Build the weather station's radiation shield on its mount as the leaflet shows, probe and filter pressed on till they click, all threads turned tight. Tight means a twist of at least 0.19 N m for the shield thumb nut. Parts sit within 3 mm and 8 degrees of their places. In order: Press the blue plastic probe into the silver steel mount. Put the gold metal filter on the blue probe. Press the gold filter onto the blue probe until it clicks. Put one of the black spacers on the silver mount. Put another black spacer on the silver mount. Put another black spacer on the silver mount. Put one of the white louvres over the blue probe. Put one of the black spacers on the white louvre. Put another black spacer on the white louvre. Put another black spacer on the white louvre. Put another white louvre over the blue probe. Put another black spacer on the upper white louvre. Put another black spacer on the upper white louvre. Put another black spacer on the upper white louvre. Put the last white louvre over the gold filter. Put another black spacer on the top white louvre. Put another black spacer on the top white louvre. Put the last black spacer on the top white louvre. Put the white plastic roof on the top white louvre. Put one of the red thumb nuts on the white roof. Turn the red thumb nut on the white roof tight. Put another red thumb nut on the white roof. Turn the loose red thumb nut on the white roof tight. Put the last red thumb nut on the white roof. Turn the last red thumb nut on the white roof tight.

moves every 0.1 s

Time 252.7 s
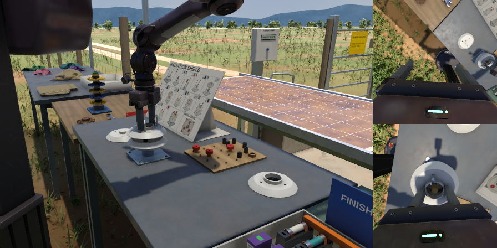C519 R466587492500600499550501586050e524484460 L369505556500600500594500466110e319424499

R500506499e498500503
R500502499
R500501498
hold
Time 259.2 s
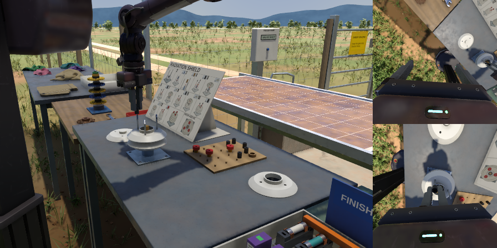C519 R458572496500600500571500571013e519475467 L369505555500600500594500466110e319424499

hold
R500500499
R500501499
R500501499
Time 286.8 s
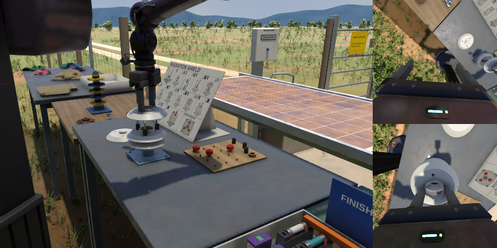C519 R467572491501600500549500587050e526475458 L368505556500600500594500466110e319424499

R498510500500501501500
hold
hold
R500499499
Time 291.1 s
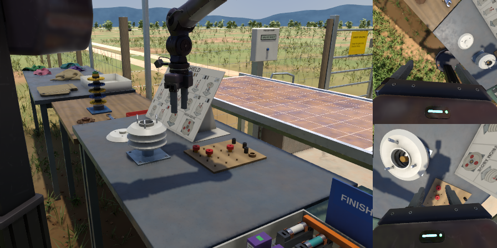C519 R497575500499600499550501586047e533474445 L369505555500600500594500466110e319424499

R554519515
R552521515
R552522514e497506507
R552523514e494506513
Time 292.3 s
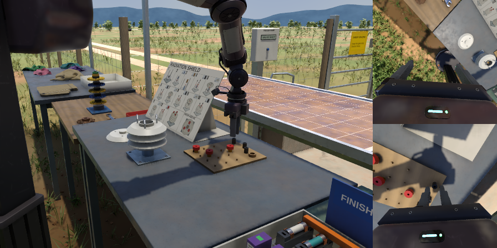C519 R545602515500600500550500587024e525488457 L369505555500600500594500466110e319424499

hold
hold
hold
R499504498
R499508498
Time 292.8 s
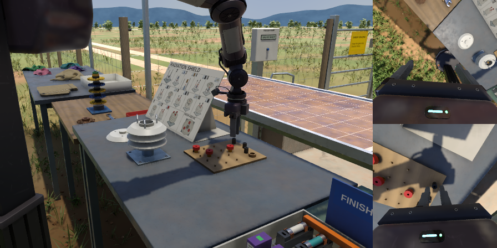C519 R545603514500600500550500586024e525489457 L369505555500600500594500466110e319424499

R499509499
R499508499500500500476
R499506499
R499503498
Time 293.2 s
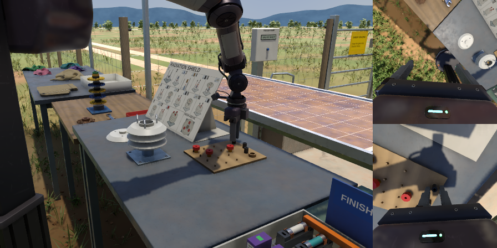C519 R545607515500600500550500586022e523492458 L369505555500600500594500466110e319424499

hold
hold
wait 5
R499499498
hold
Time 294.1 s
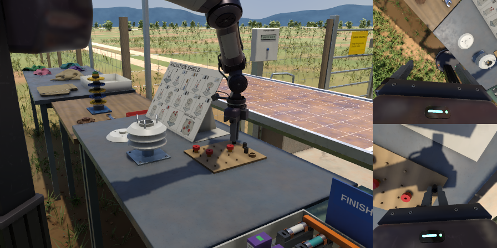C519 R545607514500600500550500586013e523492458 L369505555500600500594500466110e319424499

hold
R499489499
R496477498
R485466495
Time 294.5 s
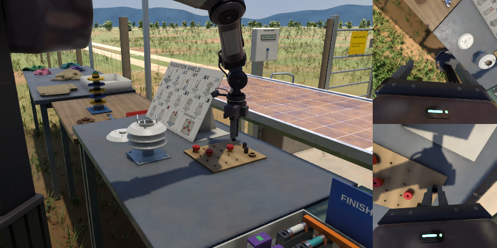C519 R545603514500600500550500586013e525488456 L369505556500600500594500466110e319424499

R470460492
R457462489
R447467487e508482488
R443470487
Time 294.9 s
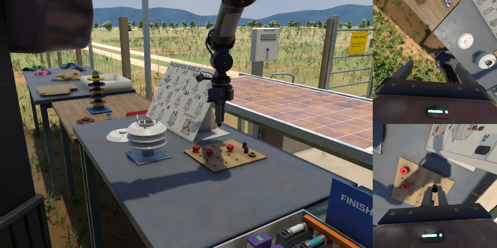C519 R527587510501600500550499586013e532478446 L369505555500600500594500466110e319423499

R442472488
R443473487
R442473487
R441478486e495495513
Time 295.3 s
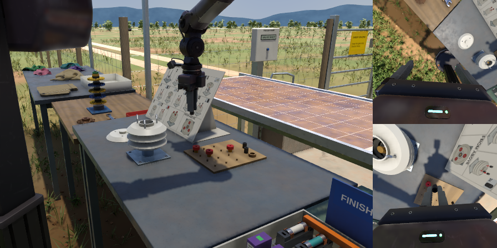C519 R502574505501600500550499586013e533475445 L369505555500600500594500466110e319423499

R439482486e492494520
R438486486
R439491486e482497533
R442497487e479495536
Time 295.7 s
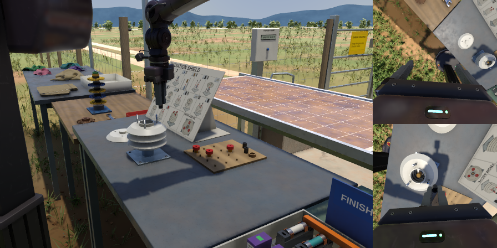C519 R475568499501600500550500587013e527473456 L369505555500600500594500466110e319424499

R449502488e478499533
R465508491
R481511494
R493508497
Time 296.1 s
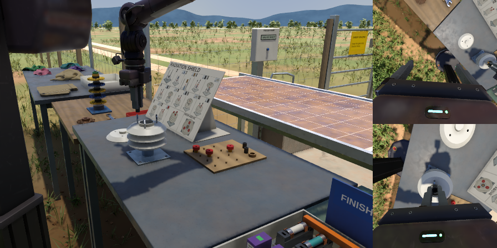C519 R458571496501600500550500586013e519475467 L368505556500600500594500466110e319424499

hold
hold
hold
hold
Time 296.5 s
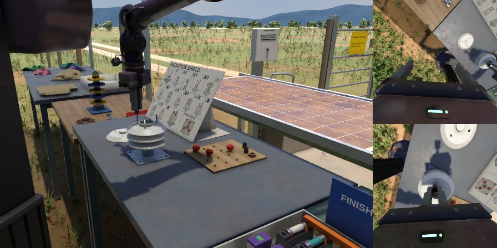C519 R458572496500600500550500586013e519475467 L369505555500600500594500466110e319424499

hold
hold
R501499499
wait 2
R501500499
hold
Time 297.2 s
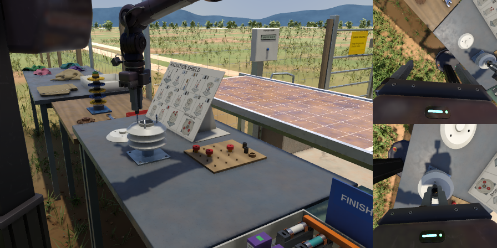C519 R458572496500600500550500586013e519475467 L368505555500600500594500466110e319424499

hold
R500501498
hold
R500501499
R500501499
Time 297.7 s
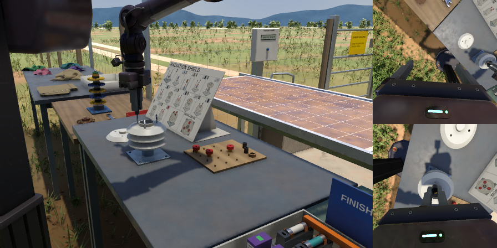C519 R458573496500600500550500586013e519475467 L368505555500600500594500466110e319424499

R500502499
R500502499
R501502498
R501502498
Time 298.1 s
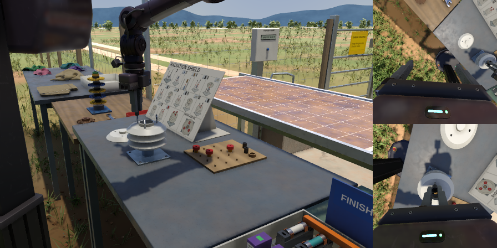C519 R458574496500600500550500587013e519476467 L368505555500600500594500466110e319424499

hold
R500500499
hold
hold
R500506499
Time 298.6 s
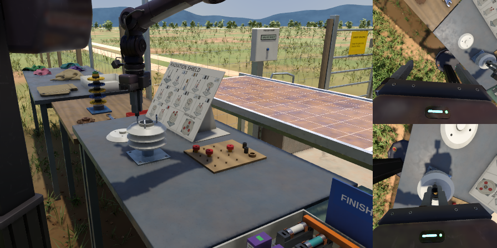C519 R458574496500600500550500586013e519476467 L368505555500600500594500466110e319424499

R500513499
R501514499
R501511498501500500511
R500507498
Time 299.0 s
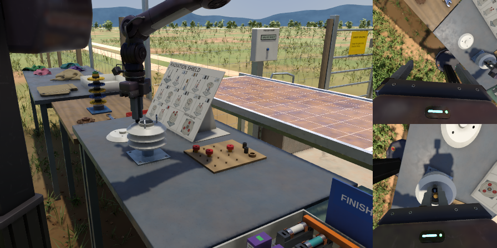C519 R458580496500600500550500586013e518479468 L368505556500600500594500466110e319424499

R500503499
hold
hold
hold
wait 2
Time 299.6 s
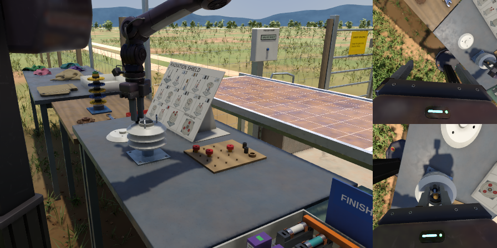C519 R458581496500600500550499586024e518480468 L368505555500600500594500466110e319424499

R500490498
R502481498
R513479499
R526482498e515486482
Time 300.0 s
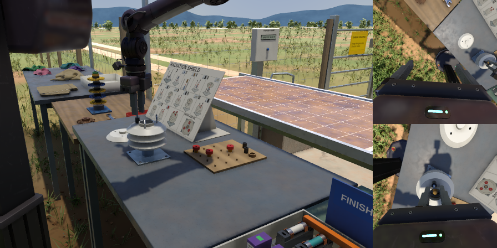C519 R460574496500600500550499586024e521477465 L368505556500600500594500466110e319424499

R543490497e524487469
R556498496e526490461
R562504496
R563507497
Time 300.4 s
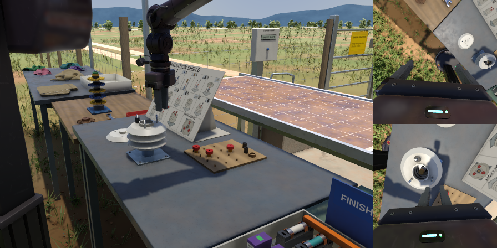C519 R483573495500600500550499586024e531472449 L369505555500600500594500466110e319424499

R561511497
R559514497
R558518497
R557520497e503503488
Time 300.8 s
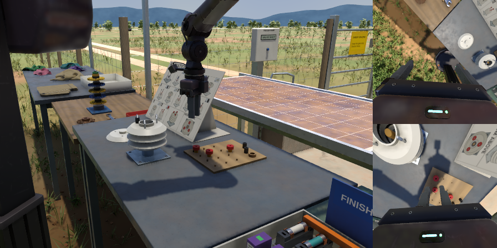C519 R510579494500600500550500586024e536474434 L369505555500600500594500466110e319424499

R557521497e501503495
R556521498e500504499
R555522497500500500500
R553522497
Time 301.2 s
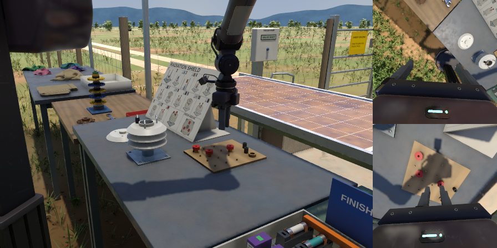C519 R535589493500600500550500586024e536476433 L369505555500600500594500466110e319424499

R545522497
R535522498
R522521499
R510518499
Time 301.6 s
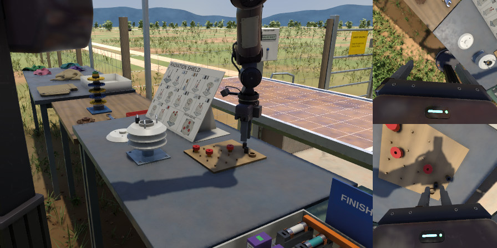C519 R552600492499600500550501586024e535481437 L369505555500600500594500466110e319424499

R503510499
hold
hold
hold
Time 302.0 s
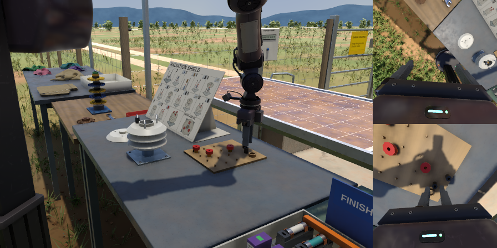C519 R553602492500600500550500586024e534483439 L369505555500600500594500466110e319424499

hold
R498499500
hold
hold
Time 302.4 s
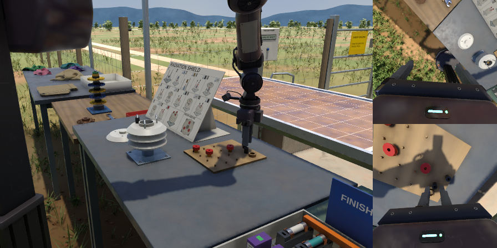C519 R552602493500600500550500586024e534483439 L369505555500600500594500466110e319424499

hold
R499503498
R499508498
R499510499
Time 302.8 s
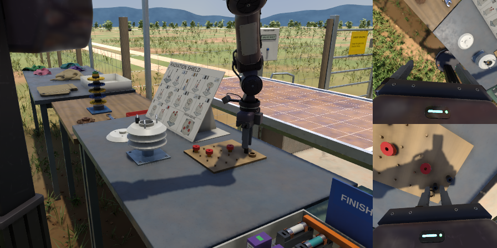C519 R552605492500600500550500586024e534484439 L369505555500600500594500466110e319424499

R499508500500500500476
R499505499
R499502500
hold
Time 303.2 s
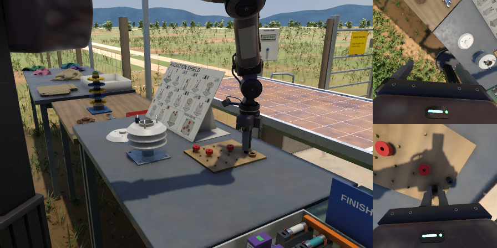C519 R552607493500600500550500586014e533486441 L369505555500600500594500466110e319424499

hold
hold
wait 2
R499490498
R497478498
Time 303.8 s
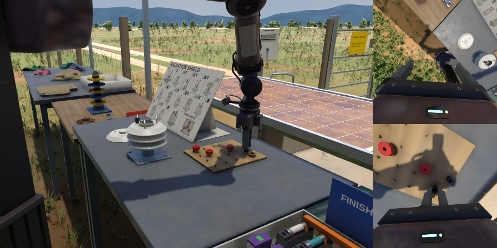C519 R552604492500600500550500586014e533485440 L369505555500600500594500466110e319424499

R485467498
R470462495e507477482
R456464493
R447469493
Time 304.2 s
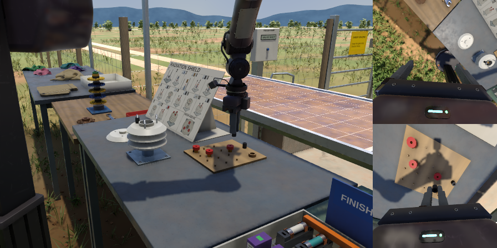C519 R538589490500600500550500586014e537476431 L369505555500600500594500466110e319423499

R443472492
R442473493
R442474493
R442474492e499493510
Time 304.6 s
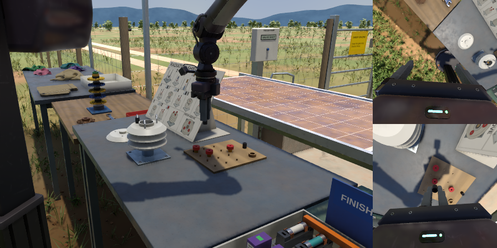C519 R512577488500600500550500586014e537473427 L369505555500600500594500466110e319423499

R441476491e497493517
R440479491e495494523
R439483492
R439488492
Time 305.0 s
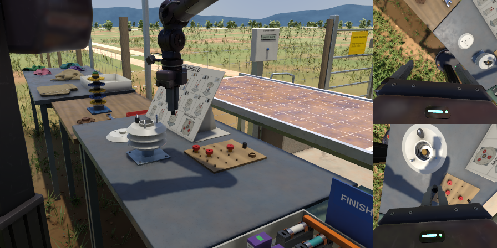C519 R486569484500600500550500587014e536471436 L369505555500600500594500466110e319424499

R442495492
R449500493
R465507494
R481511496e490505519
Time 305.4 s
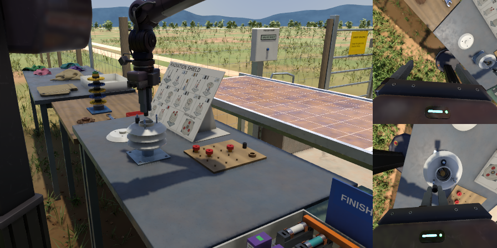C519 R467570482500600500550500587014e529473453 L368505556500600500594500466110e319424499

R493508498
hold
hold
hold
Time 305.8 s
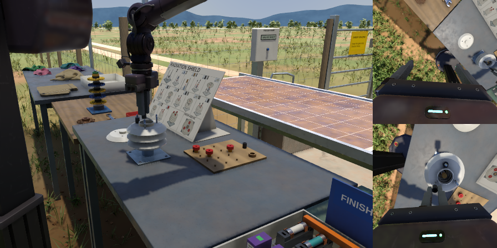C519 R466572482500600500550500586014e528474455 L369505555500600500594500466110e319424499

hold
hold
R501500499
hold
hold
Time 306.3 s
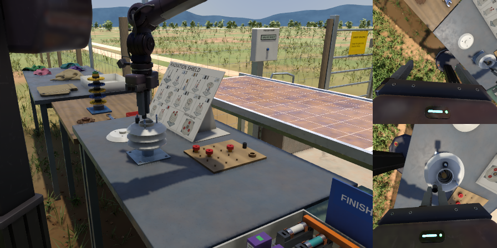C519 R466572482500600500550500586014e528474455 L369505555500600500594500466110e319424499

hold
R500501499
hold
R500501499
R500501498
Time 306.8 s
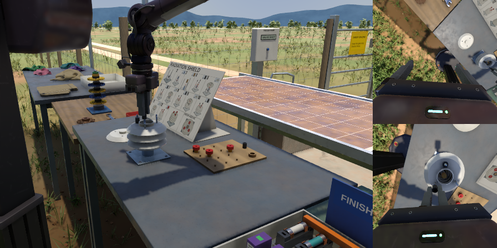C519 R466572482500600500550500586014e528474455 L369505555500600500594500466110e319424499

R500502498
hold
R501502499
R501503499
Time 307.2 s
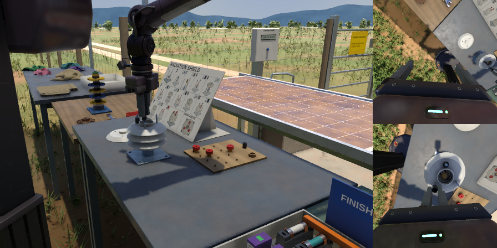C519 R466573482500600500550500586014e528475455 L369505555500600500594500466110e319424499

hold
R500500499
hold
hold
R500506499
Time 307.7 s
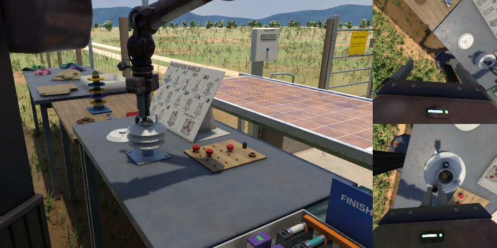C519 R466574482500600500550500586014e528475455 L369505555500600500594500466110e319424499

R500513499
R500514499
R500511499500500500510
R500507498
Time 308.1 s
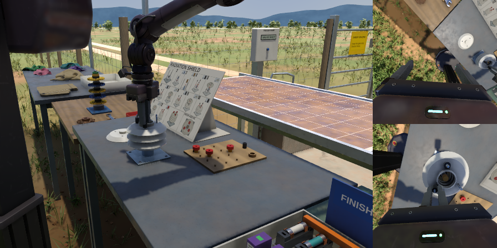C519 R466580482500600499550500586014e527478456 L369505555500600500594500466110e319424499

R500503498
R500501499
hold
hold
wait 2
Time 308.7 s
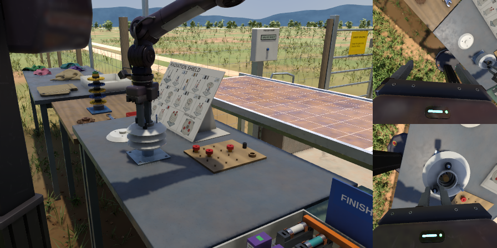C519 R466581482500600500550500586024e527479456 L369505555500600500594500466110e319424499

R500490499
R501481499
R508478501
R519481503
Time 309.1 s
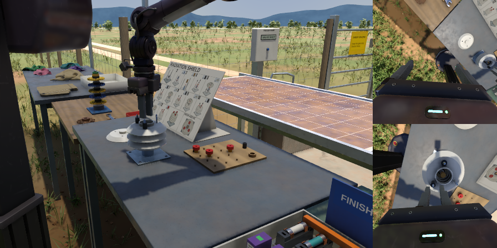C519 R469573483500600500550500586024e528475454 L368505555500600500594500466110e319424499

R535489507
R550498512e514491468
R558505513e512493470
R558510513
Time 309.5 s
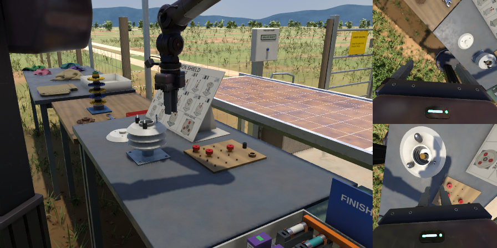C519 R491573488500600500550501586024e534472440 L369505555500600500594500466110e319424499

R557514513
R555516512
R555518513
R554520513
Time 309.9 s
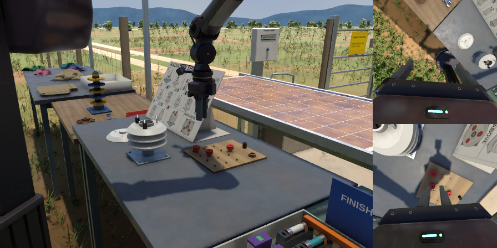C519 R516581494499600499550501586024e536473434 L369505555500600500594500466110e319424499

R554521513e497504511
R553521513
R552521513
R550521511
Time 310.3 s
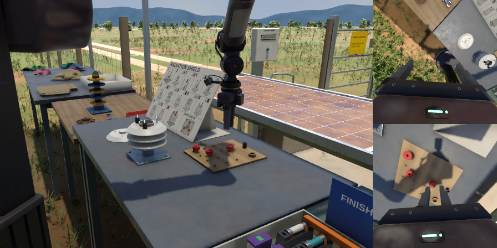C519 R540591500499600499550501586024e535476439 L369505555500600500594500466110e319423499

R542520510501500499500
R533521508
R520520505
R509517502
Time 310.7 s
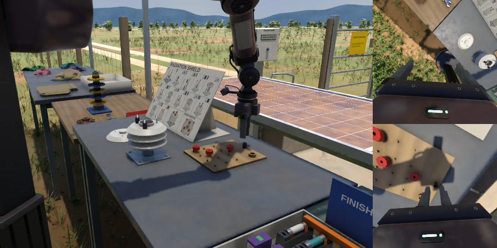C519 R553601503500600500550500587024e531483447 L369505555500600500594500466110e319423499

R503510500
hold
hold
hold
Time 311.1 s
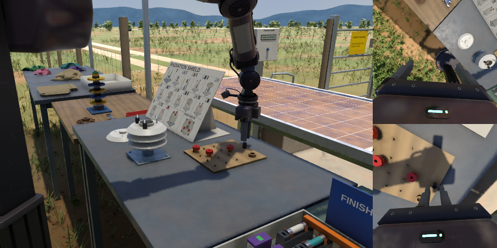C519 R553602503500600500550500586024e530485449 L369505555500600500594500466110e319423499

hold
hold
R499504499
R499508499
R499510498
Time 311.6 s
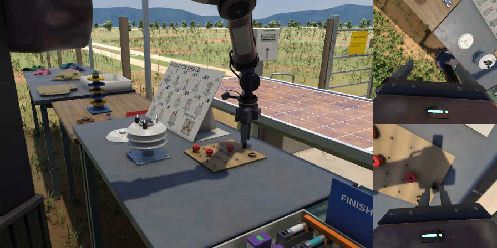C519 R553604503500600500550500586024e529487449 L369505555500600500594500466110e319424499

R499508499500500500476
R499505499
R499502499
R499500499
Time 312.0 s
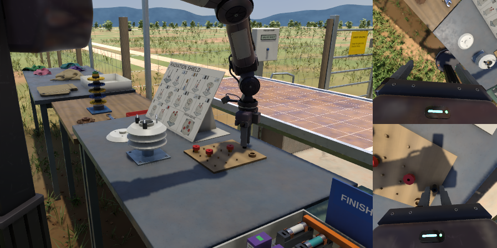C519 R553607503500600500550500586024e528489451 L369505555500600500594500466110e319423499

hold
R499499499
hold
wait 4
R498499498
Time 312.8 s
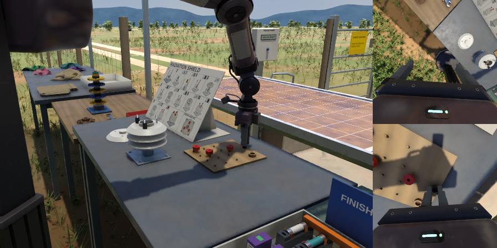C519 R553607503500600500550500586014e528489451 L369505555500600500594500466110e319423499

hold
hold
hold
R499490499
